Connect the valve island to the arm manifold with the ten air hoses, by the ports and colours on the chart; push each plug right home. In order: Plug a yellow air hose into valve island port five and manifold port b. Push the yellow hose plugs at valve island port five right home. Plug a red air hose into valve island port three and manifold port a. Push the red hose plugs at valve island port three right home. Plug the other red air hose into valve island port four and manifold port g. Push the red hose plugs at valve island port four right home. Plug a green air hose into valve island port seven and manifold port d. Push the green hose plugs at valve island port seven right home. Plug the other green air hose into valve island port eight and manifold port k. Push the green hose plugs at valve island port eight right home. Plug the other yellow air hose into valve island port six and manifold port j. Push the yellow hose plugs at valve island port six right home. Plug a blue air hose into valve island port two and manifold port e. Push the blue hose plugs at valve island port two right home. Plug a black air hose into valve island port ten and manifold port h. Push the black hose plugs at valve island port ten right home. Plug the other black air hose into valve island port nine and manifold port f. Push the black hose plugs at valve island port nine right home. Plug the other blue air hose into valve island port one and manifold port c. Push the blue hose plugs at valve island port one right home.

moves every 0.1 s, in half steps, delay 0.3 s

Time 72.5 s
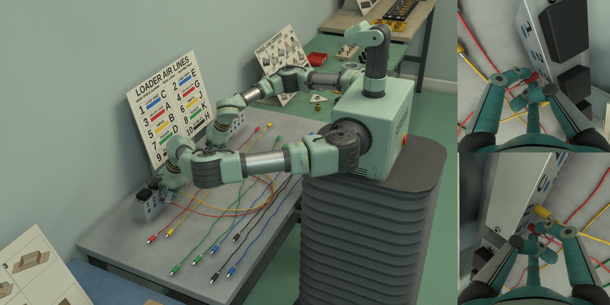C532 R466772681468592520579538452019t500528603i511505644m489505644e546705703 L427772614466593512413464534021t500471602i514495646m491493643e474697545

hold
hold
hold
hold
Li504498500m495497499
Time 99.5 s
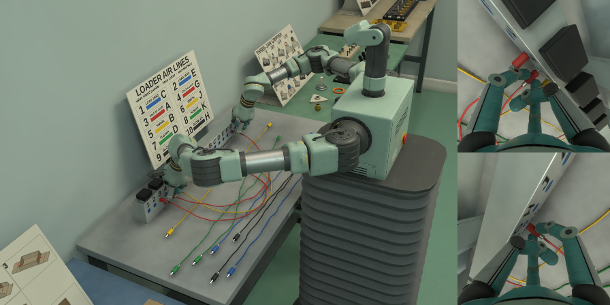C532 R491773725466593517582538456020t500529601i511505644m488505644e578698730 L432772621471593522425464556019t500471603i514493645m491499642e474696545

Lt500501498i510494500m490495500
Lm493496501
Li504498502m496498502
Li500501503m497499503
Lt500500501i493505502m497500504
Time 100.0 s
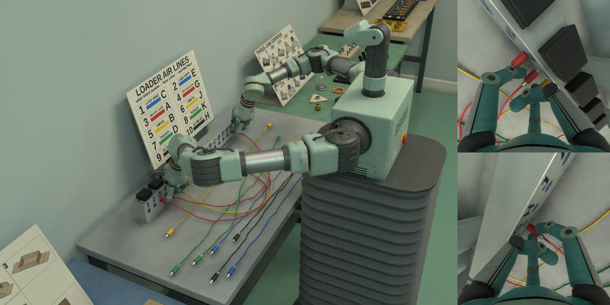C532 R491773726466592517582538456020t500529601i511505643m488505644e578698730 L432772621471593522425464556031t500472601i520489644m482493641e474696545

Li492506502m498501504
L501500498t500499501i492507500
Lt500500501i497503499m499502500
Lt500500501i501499498m500502497
Li506494498m498501496
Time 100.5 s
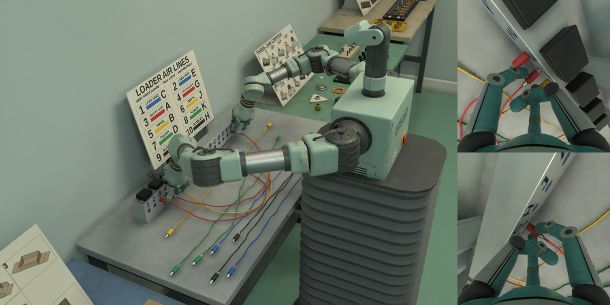C532 R491773725466593517582538456019t500529601i511505643m488505644e578698730 L432772621472593522425464556029t500472601i516492647m480492645e474696545

Li507492498m497499496
Li504496499m497499496
Rt500500502i503503499m497503499 Li502499501m498499499
Ri508505499m492505499 Li500502503m500499502
Ri508505498m492505498 Li498504503m501500503
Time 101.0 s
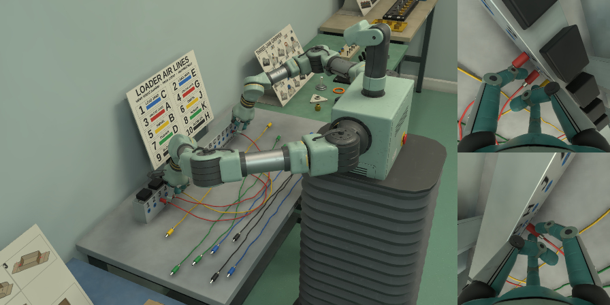C532 R491773725466593517582538456020t500529601i511505643m488504644e578698730 L432772621471593522425464556031t500472603i518489644m479493641e474696545

Rt500500499i509505498m491505498 Li496506502m504501503
Rt500499498i504502502m497502502 Li496506501m506503503
Ri499500503m502500503 Li497503499m506503502
Ri495498503m506499503 Li500499499m501501501
Ri496499503m505499502 Li504494498m498499499
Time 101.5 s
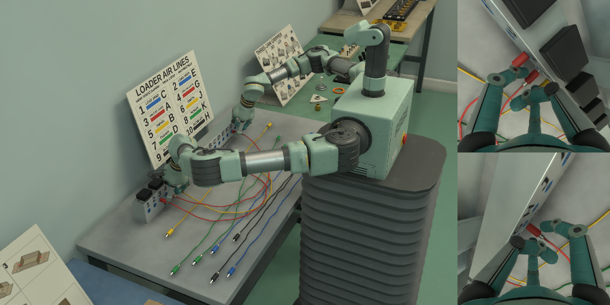C532 R491773726466592517582538456034t500528601i520510641m478510642e578698730 L432772621471593522425464556028t500472603i516494647m481493644e474696545

Rt500501501 Li506490499
Li506491498
Rt500501502 Li503495499
Rt500500501 Li502500500m498499500
Li499505502m497499500
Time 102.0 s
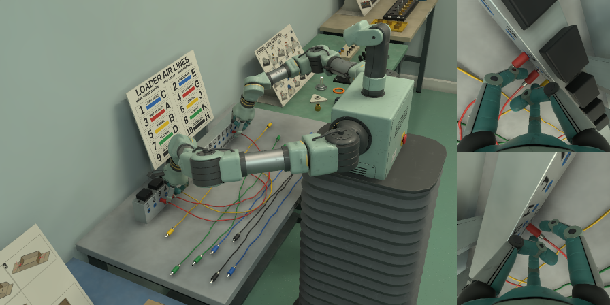C532 R491773726466593517582538456028t500528602i517510646m483509646e578698730 L432772621471593522425464556030t500472603i518488645m482493644e474696545

Li497509502m497499499
Li495511501m499500500
Li494510501
R505496497 L505498497500496500500i496505500m501500501
R508496496501500498500 L509498495500494500500i500496500
R513496493500502497500 L513498493500488500500i504487499
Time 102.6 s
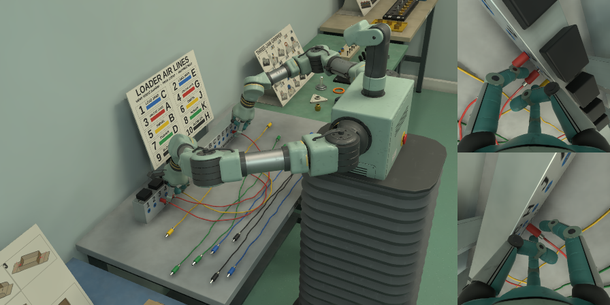C532 R491773726466593517582538456028t500528602i517510646m483509646e578698730 L432772621471593522425464556028t500472603i516496646m480492643e474696545

R515496491500504497500 L516496490499484502500i502484499
R516496490 L517496488499482502500i504487498
R515496491498504499500 L514498489499484502500i501499500m501499501
L512498492500488500500i501505501m502499502
R508498496 L508498493500492500500i499507502
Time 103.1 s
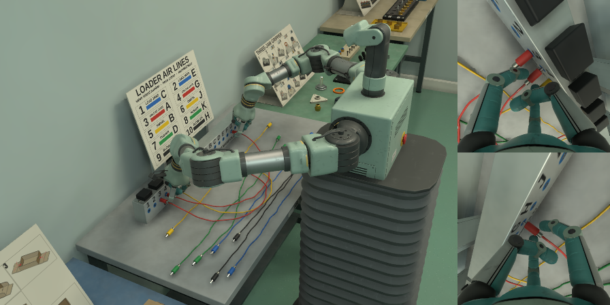C532 R493773725467593518582537456028t500528602i517510646m483509646e578698730 L433772620470593520422464552031t500472603i516486645m481492644e474696544

R505498497 Lm502499502
hold
hold
hold
Li492505500m509505500
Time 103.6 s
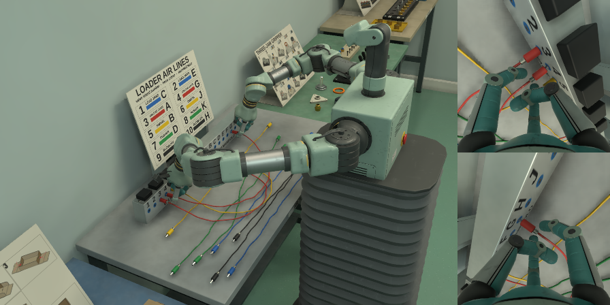C532 R494773724468593518581536454028t500528603i517510646m483509646e579698730 L435773619469593518419464546029t500472603i517489646m482491646e474696544

Li482510490m518510490
Li482510490m518510490
Li483510488m517510488
Li482508488m518507488
Li482506488m519505488
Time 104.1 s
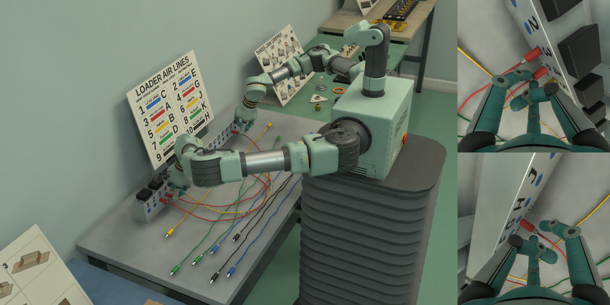C532 R494773724468593518581536454028t500528603i517510646m483509646e579698730 L435773619469593518419464546017t500472603i509495644m490496645e474695544

Lt500500498i482504488
hold
hold
hold
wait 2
Ri486492495m515492494
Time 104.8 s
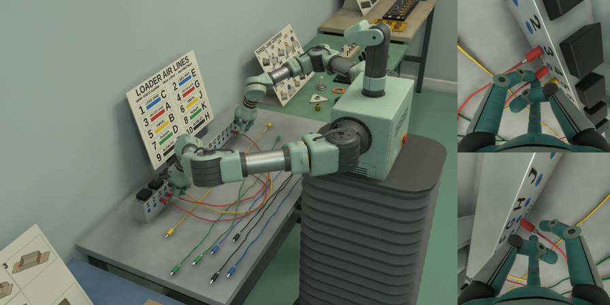C532 R494773724468593518581536454028t500528603i517510646m483509646e579698730 L435773618469593517419464546015t500472601i509499643m491499643e474696544

Ri482490490m518490490
Ri483490489m517490489
Ri483491488m517491488
R500496500i483493487m518493487
Ri482495488
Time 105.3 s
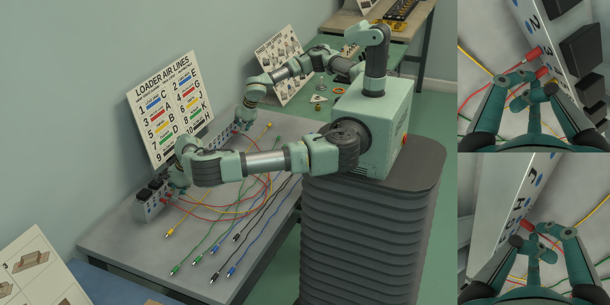C532 R494773724468593518581536454016t500528602i509505644m491504643e579698730 L435773618469593518419464546013t500472601i507499642m492499642e474696544

Rm517495488
Rt500500498i482496488
hold
hold
hold
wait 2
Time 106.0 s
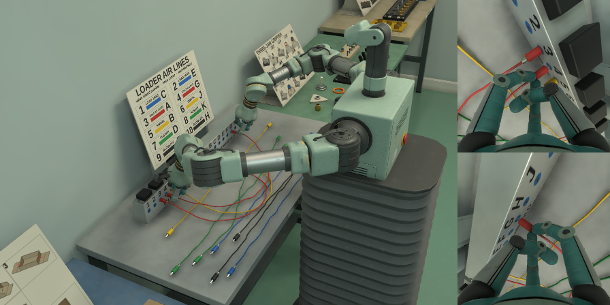C532 R495773724469593517581536454013t500528601i508501641m492501642e579698730 L435773618469593518419464546013t500472601i508499642m492499642e474696544

hold
R492494504 L493496505
R487492507 L487494507e498494519
R481490511e478494490 L481492511
R476490514 L476490514
R472488516502500501500 L472490516
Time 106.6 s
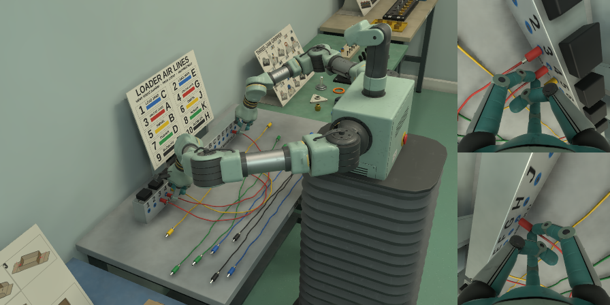C532 R495773724469593517581536454013t500528601i508501641m492501641e579698730 L435773619469593518419464546013t500472601i508499642m492499642e474696544

R471490517 L469490516t500500501i483507488m517507488
R471490517t500500501i483491487m517490487 L472492516t500500502i483510488m517510488
R471490517i483489487 L473492514i483510487
Rt500500502i482490487m517489487 Li483510488m517510488
hold
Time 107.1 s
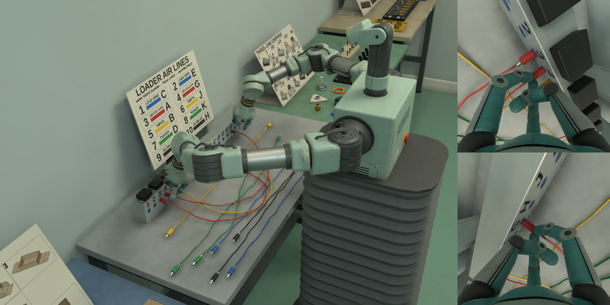C532 R492772725470594517582535454016t500528601i507507642m492506642e576697729 L433772620470594517418465546016t500472601i508494643m492493643e474694547

R493496505 L493498502
R508500496 L509502495
R516504493 L516504490
R519504489 L519504489
L515502491
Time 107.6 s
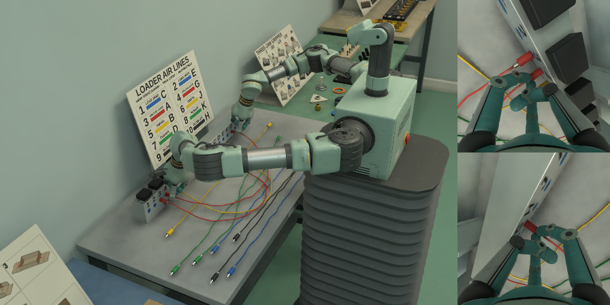C532 R492772725470594517582535454018t500528603i507509643m491508643e575697728 L432772620470594517418465546018t500472603i508491644m492491644e474694548

hold
hold
R505494497
R504494498
hold
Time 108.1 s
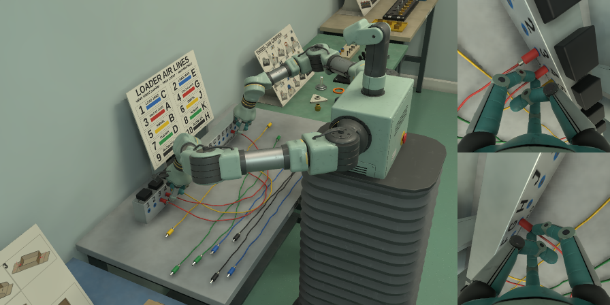C532 R493773724469593518581536454013t500528603i507501641m491500641e578697730 L434773619469593518419464546013t500472603i508499642m492499642e474694545

hold
hold
Lt500500498i503497500m497497500
Li508495499m492495499
Lt500500499
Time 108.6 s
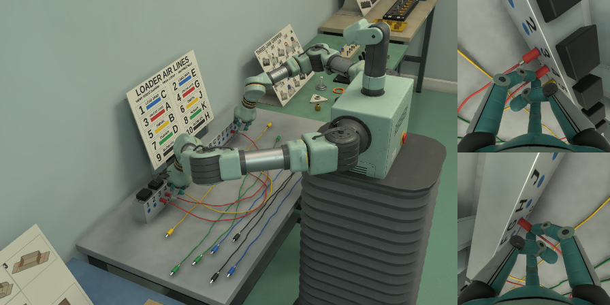C532 R494773724469593518581536454013t500528603i507500641m491499641e578697730 L434773619469593518419464546013t500472603i508500642m492500642e474694545

Lt500500501i509495499m492495499
Li507494504m493494504
Li503495505m497495505
Li499497504m501497504
Li498499503m502499503
Lt500500499
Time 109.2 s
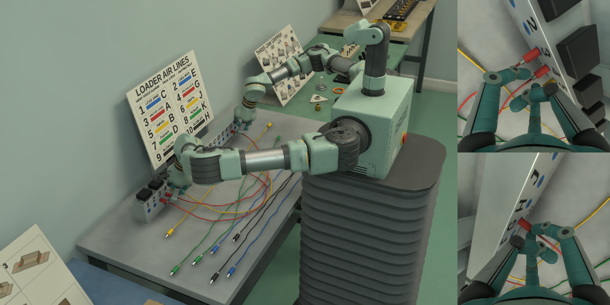C532 R494773724468593518581536454013t500528603i507500641m491499641e578697730 L435773619469593518419464546029t500472602i518493642m482493643e474694545

Lt500500498
Li499500500
hold
Lt500500501
hold
Rt500500499i503503501m498502499 Lt500500502
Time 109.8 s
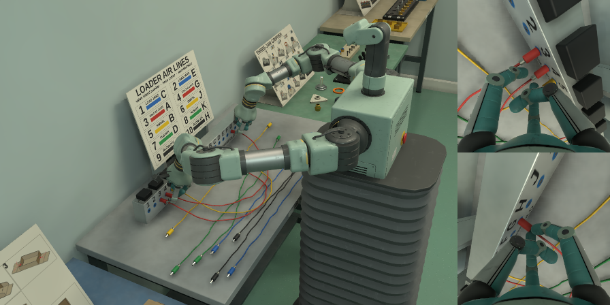C532 R494773724469593518581536454013t500528603i507500641m491499641e578697730 L435773619469593518419464546028t500472601i517491646m483491647e474694545

Ri509505500m492505499
Ri508505499
Ri509505499m491505499
Rt500500501i508506504m493506504
Ri503504505m499505505
Rt500500499i499502504m503503504
Ri498501503m503502503
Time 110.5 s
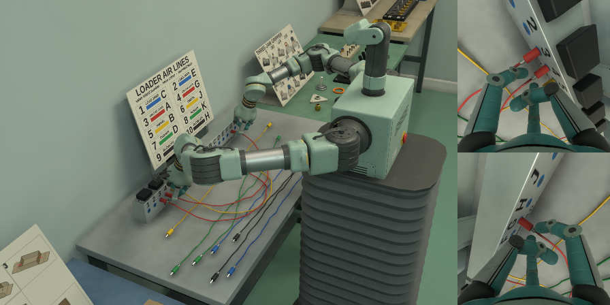C532 R494772724468593518581536454024t500528602i514504640m484504640e578697730 L435772619469593518419464546028t500472602i517491646m483491647e474694545

Rm501501502
Rm500501502
hold
Rt500500501
hold
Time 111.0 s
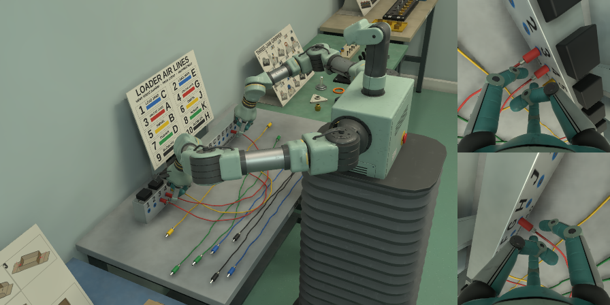C532 R494773724468593518581536454028t500528601i517509646m483510647e578697730 L435773619469593518419464546028t500472602i517491646m483491647e474694545

Rt500500501
Rt500500501
R504494498 L501494498
R507476495500504500500 L505476497500496500500
R512456494500510500500 L512454489500490500500
R529440490502528501500 L526440465502472501500
R547438487502546501500 L540438435500452503500
R565454483503562503500 L550454407500434503500
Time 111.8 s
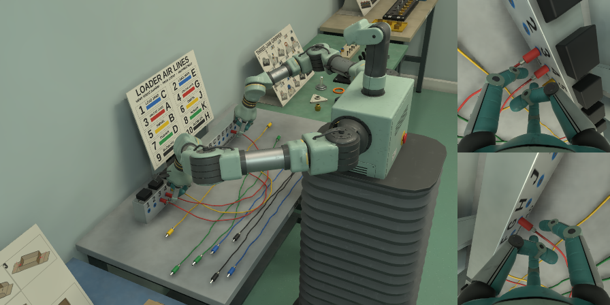C532 R494771724469593518581536454029t500529603i517509646m483510647e579696730 L435771619469593517419464546028t500472602i517491646m483491647e474693544

R572472484503572503500 L555472388500424503500
R577488485503576503500 L557486379500418503500
R577496485503578503500 L558494374499416504500
R577498485503580503500 L558498374499416504500
R577498485504580501500 L559498376499416504500
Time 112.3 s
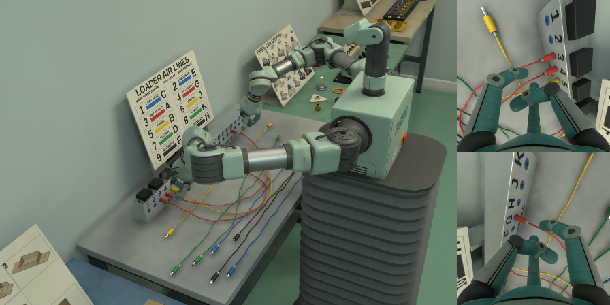C532 R504763722475593528561538431028t500529603i517509646m483510647e582690732 L442763605463593506409463516028t500472602i517491646m483491647e476687533

R577500485504580501500 L559500376499416504500
R577502485503580500500 L559502376497416503500
R577508485503580500500e488504493 L559506376497416503500
R575514486503580500500 L556514380496418502500
R567526490504572498500 L547526391496426502500
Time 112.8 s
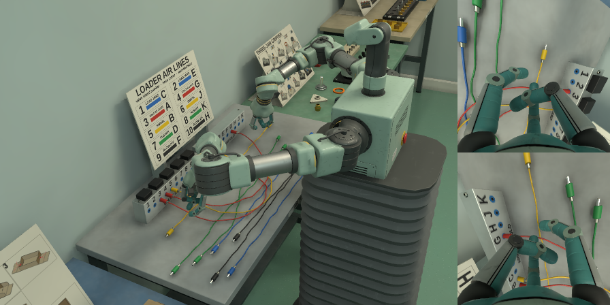C532 R517763720489592538524540411028t500528603i517509646m483510647e582690732 L451763583462592488413460471028t500472602i517491646m483491647e479687523

R557536500504564498500 L534536407496436502500
R542546508501546498500 L518544430497452500500
R527546517501532498500 L505546453499468502500e506524489
R517538517500518500500 L497538472499482502500
R510526513 L497526485
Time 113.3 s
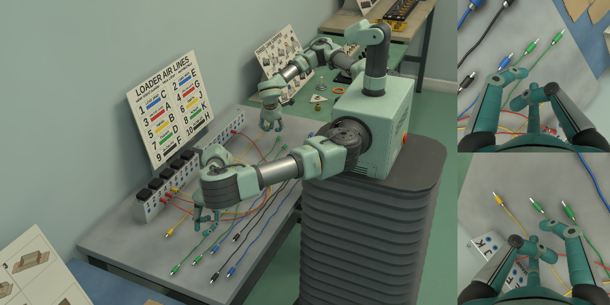C532 R531767718511591541476542412028t500529603i517509646m483510647e581694731 L461767559473591468441458431028t500472602i517491646m483491647e484691511

L499512492500496500500
hold
hold
hold
hold
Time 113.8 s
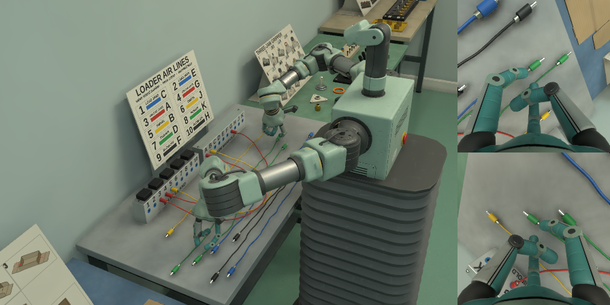C532 R534773720516591539467542416028t500529603i517509646m483510647e582698732 L461773554476591465449458425028t500472602i517491646m483491647e485694510

hold
hold
R503498500
hold
hold
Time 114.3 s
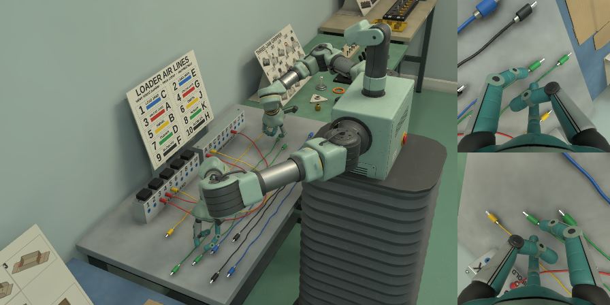C532 R534774720515591539467542416028t500529603i517509646m483510647e582698732 L461773554477591465449458425028t500472602i517491646m483491647e485694510

R503500503
hold
hold
R503498500
hold
hold
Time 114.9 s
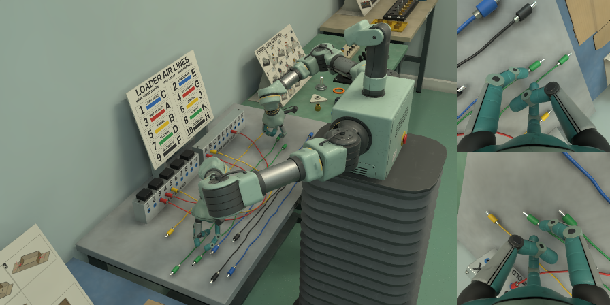C532 R534774720515591539467542416028t500528603i517509646m483510647e582698732 L461773554477591465449458425028t500472602i517491646m483491647e485694510

R507506511 L493506484
R509514520 L485516470499502502500
R511528524 L482530465
R511534519 L486538473
R507534511 L493536484
R503526505 L498528493500500500500
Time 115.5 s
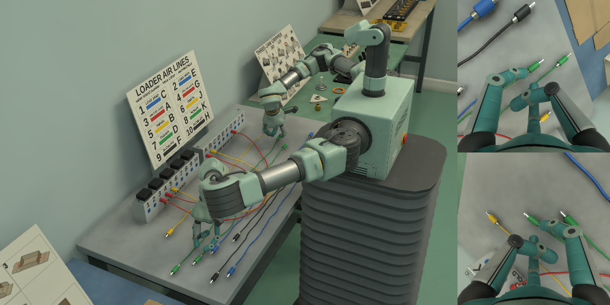C532 R534775721515591539467542416028t500529603i517509646m483510647e583698732 L460774553476591465449458425028t500472602i517491646m483491647e485694509

R503516503
hold
L503502500
hold
hold
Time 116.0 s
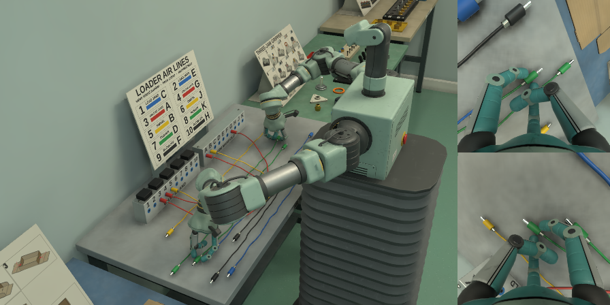C532 R535781724516591539467542416028t500529603i517509646m483510647e584702732 L458781549476590465449457425028t500472602i517491646m483491647e486697508

Lm500499500
hold
Lm500498500
Li489506496m500499500
Li487507493m512506495
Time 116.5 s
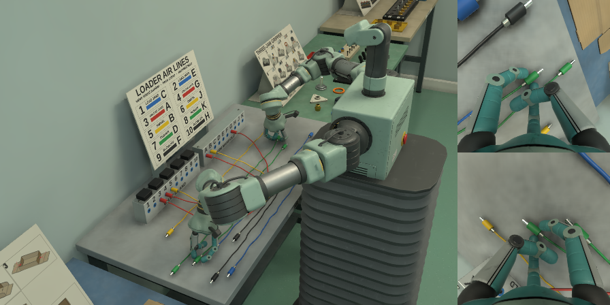C532 R535781724515591539467542416028t500529603i517509646m483510647e584702732 L458781549476590465449457425028t500472602i517491646m483491647e486698508

Li487507493m513507494
Li487507491
Li486504491
Li486502492m509502496
Lt500500499
Lt500500497
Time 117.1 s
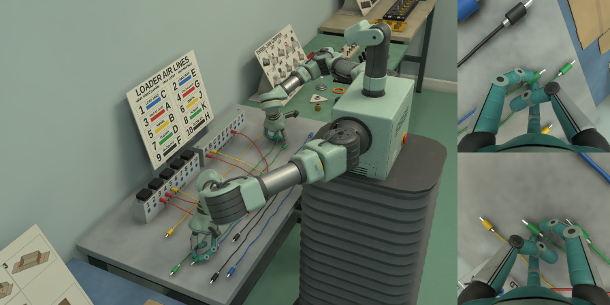C532 R535781724515591539467542416028t500528603i517509646m483510647e584702732 L458781549476590465449457425019t500472602i510498643m487495645e486698508

hold
Lt500500499i487501493
hold
hold
R502498501
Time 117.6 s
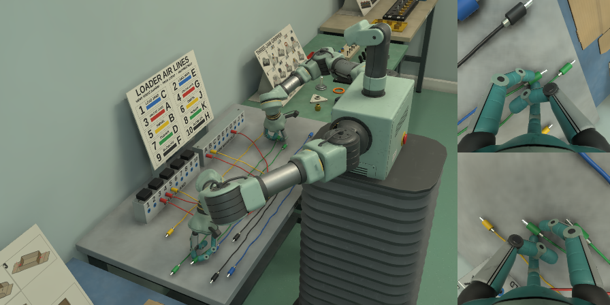C532 R535781724515591539467542416028t500529603i517509646m483510647e584702732 L458781549476590465449457425019t500472600i509499642m486496645e486698508

R503498503
R503498505
R505498507
hold
hold
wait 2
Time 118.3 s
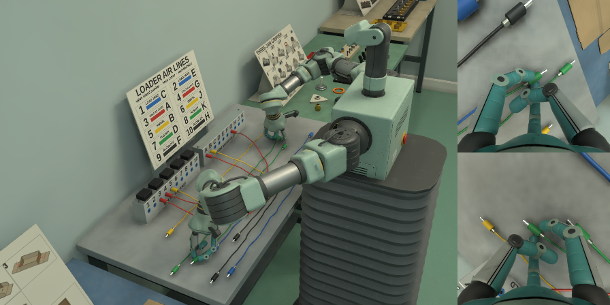C532 R536781725515591539467542416028t500529603i517509646m483510647e585702732 L458781549476590465449457425019t500472600i509499642m486496645e486698508

Ri490495497m510494497
Ri487493493m513493493
Ri487493493m513493493
Ri487494492m513493492
Ri485497492m514496492
hold
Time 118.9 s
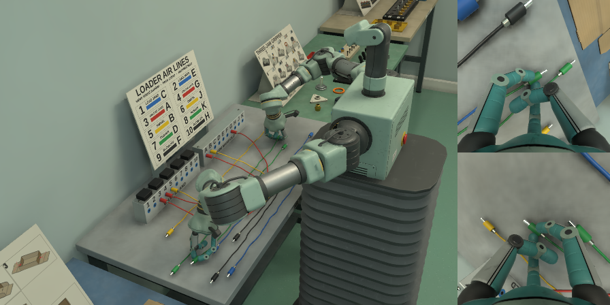C532 R536781725515591539467542416019t500529603i511505644m489505644e585702732 L458781549476590465449457425019t500472600i509499642m486496645e486698508

Rm514499493
hold
Rt500499497i486498492
hold
hold
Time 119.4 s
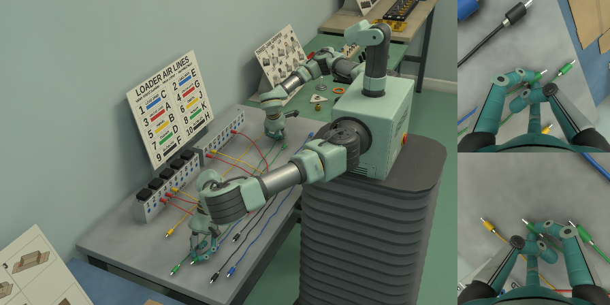C532 R536781725515591539467542416018t500528603i511503643m489502643e585702732 L458781549476590465449457425019t500472600i509499642m486496645e486698508

hold
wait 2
R505476497 L507474501
R510452490 L513448500
R529412477 L527408496
R554386462 L541382487
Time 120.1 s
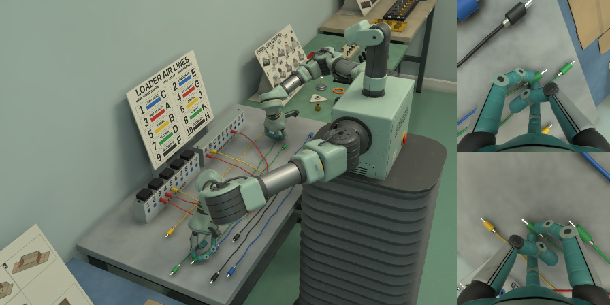C532 R536781725515591539467542416017t500528600i511503643m489502643e585702732 L458781549476590465449457425019t500472600i509499642m486496645e486698508

R596394439 L563392474
R633422422500502497500 L582420459
R658456409498504490500 L597454450e544482443
R664472409494506482500 L601470448498500496500
R643460412487504469500 L593458465498504483500
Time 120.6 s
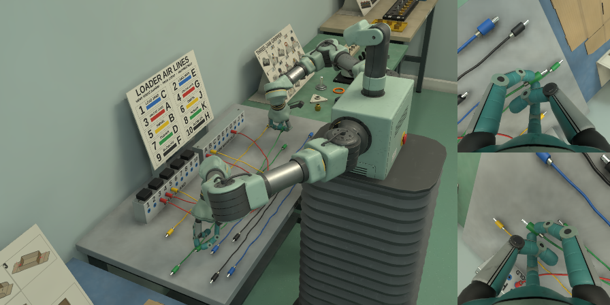C532 R544765719515591539467542416017t500527600i511503643m489502643e592692735 L464765547476591465449458425019t500472600i509499642m486496645e491690500

R603442424480498461500 L575440494497512472500
R526434446483474473500 L535434546498530477500
R451442471488448496500 L493442597501550493500
R394460491496424517500e452446479 L462460636504566508500
R364474503502414530500 L445474656507574516500
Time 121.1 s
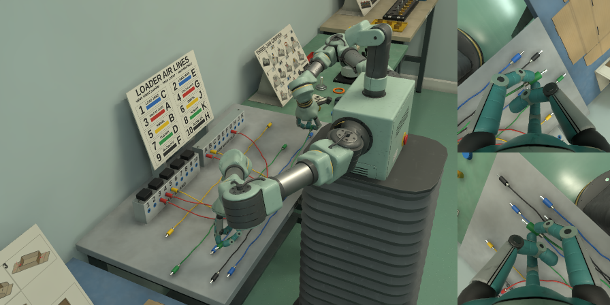C532 R569758703526590535470541414017t500528600i511503643m489502643e596690737 L480758540480592465445460426019t500472600i509498642m486496645e497688493

R353484507503412531500 L439484664507576516500
R349490509504416527500 L437492667507574511500e440482621
R346496509502420517500 L434498670505570504500
R344502508500422510500 L434504670503568500500
R344512505499424504500 L437512673501568498500
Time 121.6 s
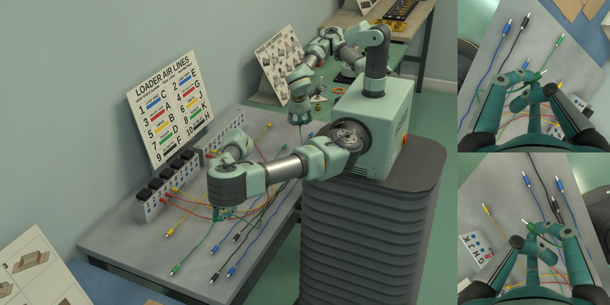C532 R552751701505592539507538408017t500527600i511503643m489502643e589682734 L474750563468592476422460452019t500472600i509498642m486496645e486682509

R344520502499426502500 L442520674501568498500
R349528496499428502500 L449530675501568498500
R353538491499430502500 L457542674503566500500
R359552484499432502500 L467554671503562500500
R367564480499436502500 L475568665503558500500
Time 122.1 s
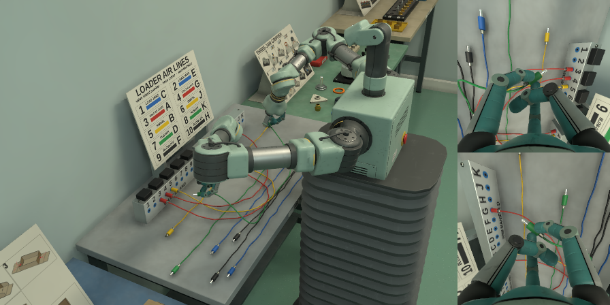C532 R522752702480592534548540422017t500528600i511503643m489502643e581682731 L461752596460592494409460490019t500472600i509499642m486496645e477681532

R383574482499446502500 L475576645501550498500
R402576490499456502500 L474578618501540498500
R425568501499472502500 L469568583502526501500e505554571
R444552509499484502500 L467552553502516501500e505542551
R464534512 L472532529e505526529
